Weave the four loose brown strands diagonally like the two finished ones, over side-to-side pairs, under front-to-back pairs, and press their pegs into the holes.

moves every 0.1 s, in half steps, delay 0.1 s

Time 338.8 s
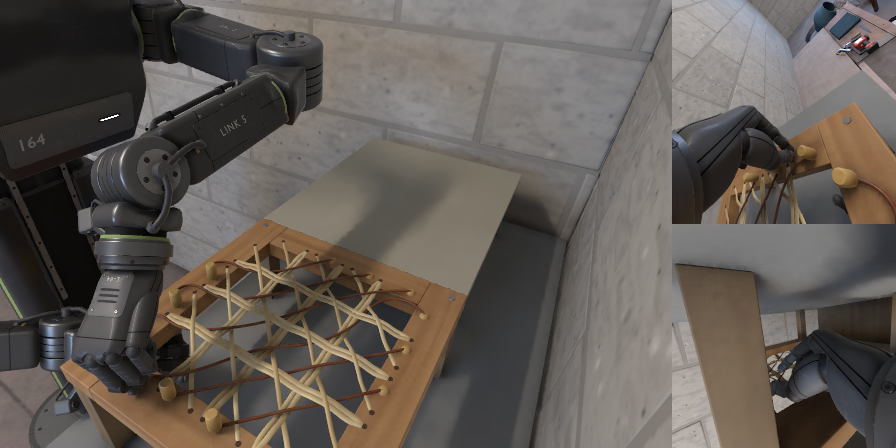C534 R453606324556449435583540539006t512526605i513553606m505536562r491534556l482533550e340597326 L453589311516598493521503598000t512466604i515457605m505463554r492465548l482466543e483537404

L516500534t501496498m500500502l500500502e517496527
L517500538e521494535
L518502541t502492497i501508497e521494537
L515504540t502491497i501509496m500500499r500499498l500500499
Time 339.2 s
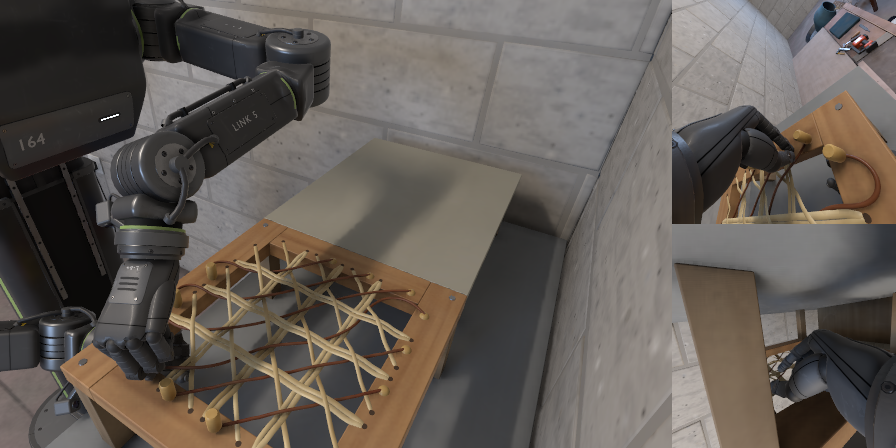C534 R453606324556449435583540539006t512526605i513553606m505536562r491534556l482533550e341597326 L455590316516598493521504598000t512466604i515458605m505463556r492465550l482466546e486537408

L510502533m500500498l500499498
L506498523t502490497
L502486512m500500498r499499498l500499498
L499472504m500499498
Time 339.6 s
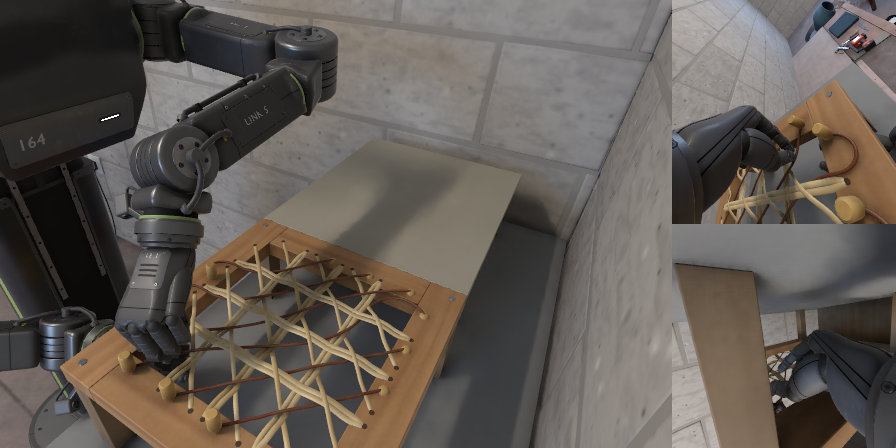C534 R453606324556449435583540539006t512526605i513553606m505536562r491534556l482533550e341597326 L457590321516598493521504598000t512465604i515458605m505463555r492464549l482465544e488537413

L494454501
L494444501
L494454503
hold
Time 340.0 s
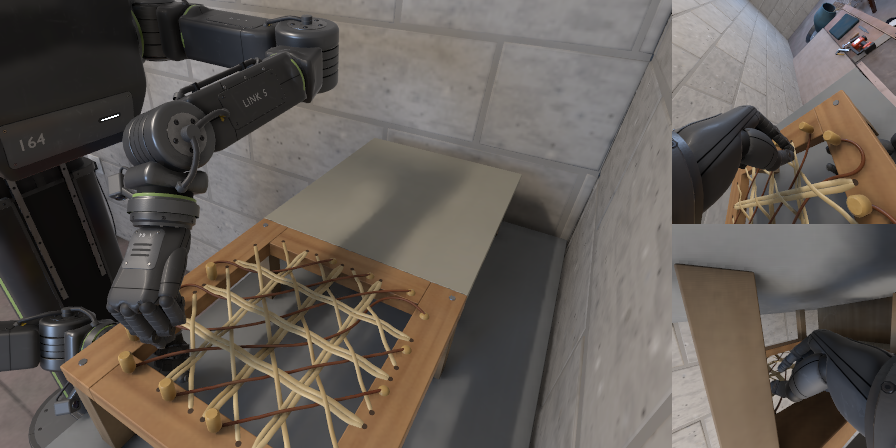C534 R453606324556449435583540539006t512526605i513553606m505536562r491534556l482533550e341597326 L457583321516598493521504598000t511465604i515458605m505462553r491464547l481465543e489533413

L498490502t502496499i500505498m500500501l501500501
Lt501497499i500504499m500501502r500501502l501501502
Lm500501503
Lr500501502l500501502
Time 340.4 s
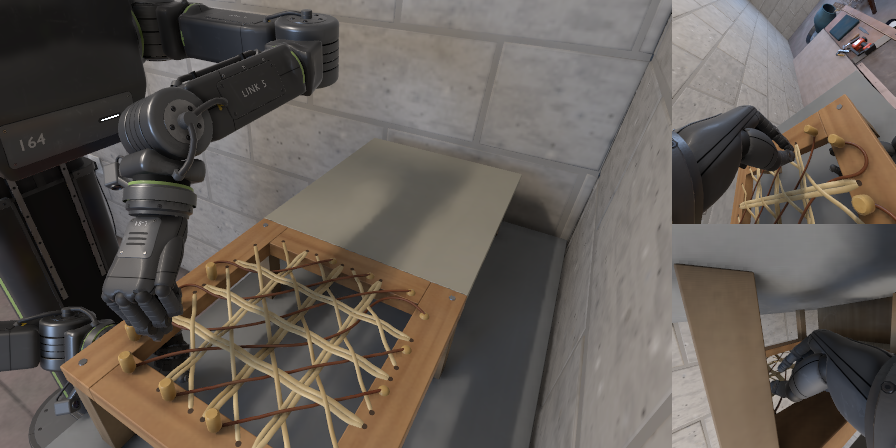C534 R453606324556449435583540539006t512526605i513553606m505536562r491534556l482533550e341597326 L457581321516598493521503598000t512466604i515457606m505463554r491464548l482465544e489532413

R495498519498496500500 L499484504t501498499i500503499m500500502
R491498548496490499500 L499458506t501503500i499496501m500500503r500500502l500500502
R485498576496482499500 L501432518t501504500i499493501m500500505l500500503e504456513
R482498593496478499500 L501416536t501510500i498487500m500500505r501502504
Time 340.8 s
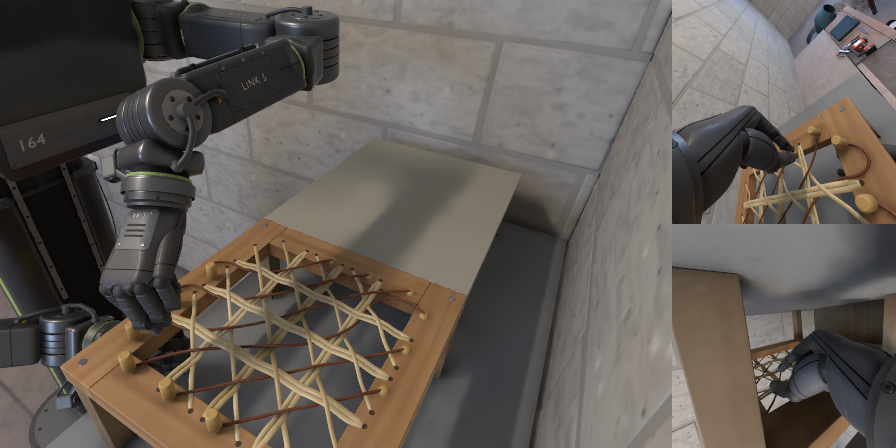C534 R453606328558448437582540541006t512526605i513553606m505536562r491534556l482533550e340597327 L457578321516598493521503598000t512468604i514457606m505463558r491465551l482466546e489530413

R479498597496476499500 L502408555t500514500i498483500m500500504
R480498599494476499500 L502406565t500517500i499481499r500501503l500500501
R482500599494478499500 L504406568t500514500i499484499r500500502l501501502
R482498599494478499500 L504406568
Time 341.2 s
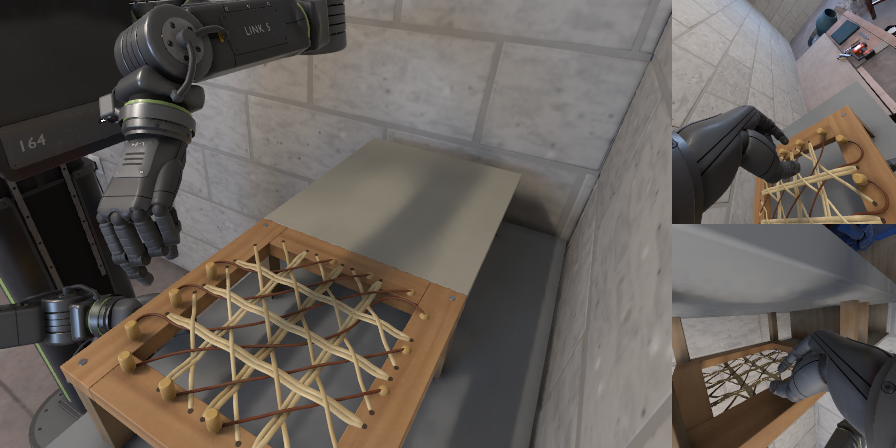C534 R450606344565446446576541551006t512526605i513553606m505536562r491534556l482533550e339597328 L457563329516598493521504598020t512483604i513438606m505463562r492467554l481466548e491522420

R482498599494476499500t500496500i500504500 L502422557
R481498597494476499500t500492500i500508500 L501450536i501500500
R468498591496480499500t500493500 Li500501500
R445500577 Li500501500
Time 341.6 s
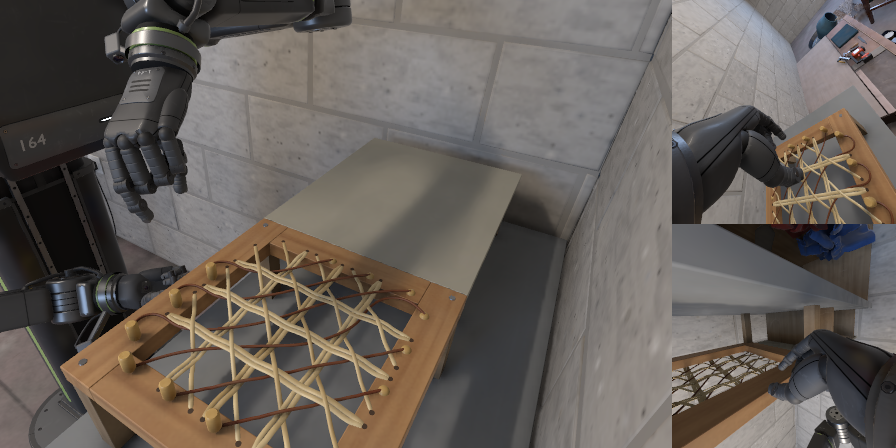C534 R447606361571445457569543559014t512521605i513558606m505536562r491534556l482533550e338598330 L458551337516598493521504598029t512489604i513432605m505463562r492467555l482467550e492516428

R439498558498492500500
R456498535
hold
hold
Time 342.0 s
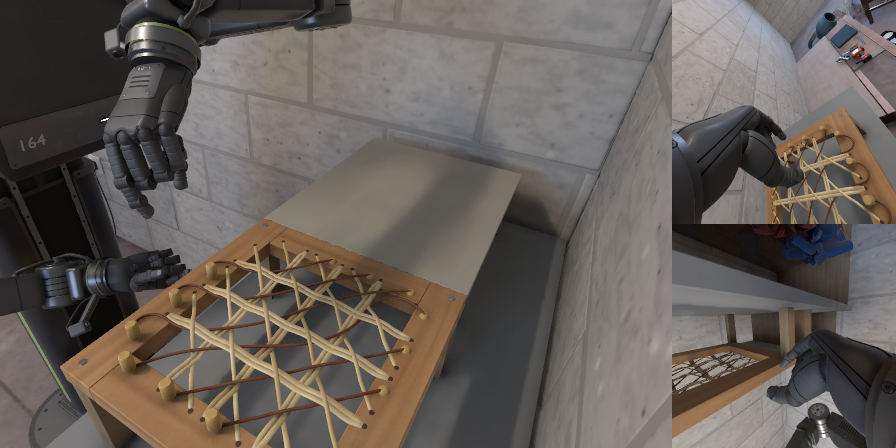C534 R439606370573445460566543561018t512518605i513561606m505536562r491534556l482533550e334597332 L458551337516598493521503598029t512489604i512432605m505463562r492467555l482467550e492515428

hold
hold
R498500500
hold
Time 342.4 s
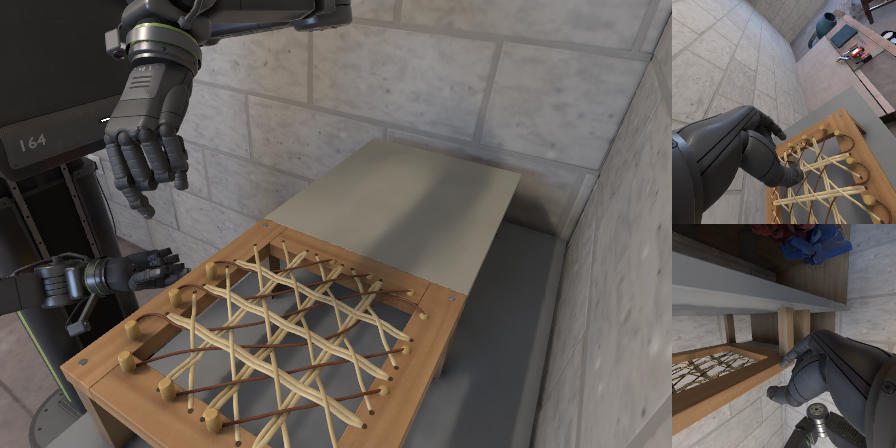C534 R439606370573444461566544561018t512518605i513561606m505536562r491534556l482533550e334597332 L458551337516598493521503598029t512489604i512432605m505463562r492467555l482467550e492515428

hold
hold
hold
hold
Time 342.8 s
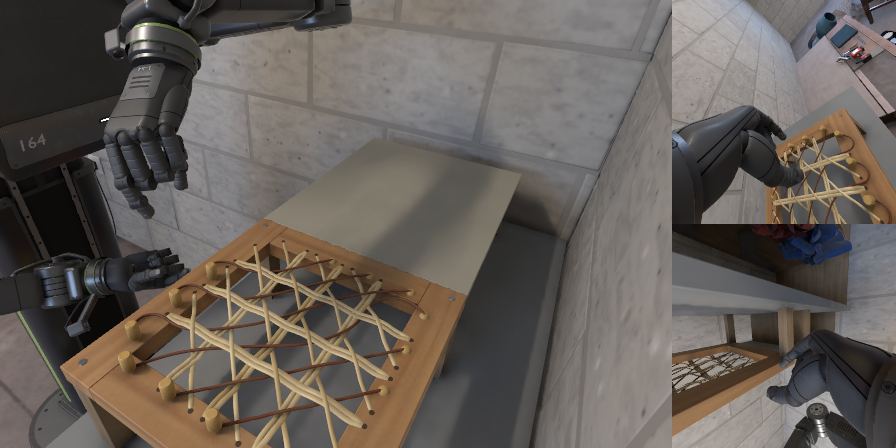C534 R439606370573444461566544561018t512518605i513561606m505536562r491534556l482533550e334597332 L458551337516598493521503598029t512489604i512432605m505463562r492467555l482467550e492515428

hold
hold
hold
hold
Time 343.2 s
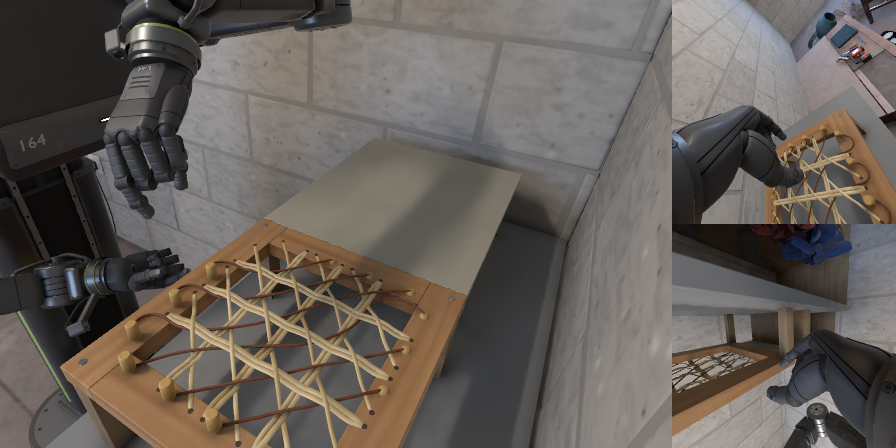C534 R439606370573444461566544561018t512518605i513561606m505536562r491534556l482533550e334597331 L458551337516598493521503598029t512489604i512432605m505463562r492467555l482467550e492515428

done
